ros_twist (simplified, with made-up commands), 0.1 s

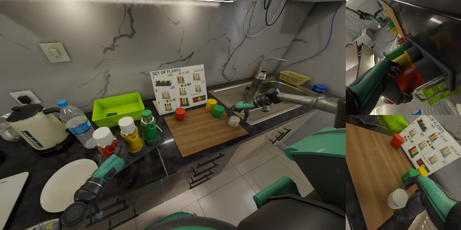R 423 -607 63, 0 0 -100, 84 54 0, 70, tips 15 4 125, 24 89 126, 7 88 125, -9 40 66, -22 39 59. L 433 98 106, 98 13 -17, -13 99 1, 61, tips 15 -8 124, 21 -84 125, 4 -85 126, -12 -85 121, -28 -84 109. Base. Head -23 40. Camera 94 -33 553, 68 -30 -67, -39 -92 1

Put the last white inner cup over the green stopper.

right_twist: {linear: {x: -0.004, y: 0.000, z: -0.029}, angular: {x: 0.02, y: -0.02, z: 0.00}}
right_gripper: {position: 0.069}
right_thumb: {thumb_x: 0.000, thumb_y: 0.000, thumb_z: 0.000}
right_index: {index_x: 0.000, index_y: 0.000, index_z: 0.000}
right_middle: {middle_x: 0.000, middle_y: 0.000, middle_z: 0.000}
right_ring: {ring_x: -0.010, ring_y: 0.000, ring_z: -0.001}
right_little: {little_x: 0.000, little_y: 0.000, little_z: 0.000}
left_twist: {linear: {x: 0.000, y: 0.000, z: 0.000}, angular: {x: 0.00, y: 0.00, z: 0.00}}
left_gripper: {position: 0.046}
left_thumb: {thumb_x: 0.000, thumb_y: -0.020, thumb_z: -0.010}
left_index: {index_x: 0.000, index_y: 0.015, index_z: -0.005}
left_middle: {middle_x: -0.001, middle_y: 0.010, middle_z: 0.000}
left_ring: {ring_x: 0.000, ring_y: 0.000, ring_z: 0.000}
left_little: {little_x: 0.000, little_y: 0.000, little_z: 0.000}
cmd_vel: {linear: {x: 0.000, y: 0.000}, angular: {z: 0.00}}
head: {pan: 0.00, tilt: 0.00}
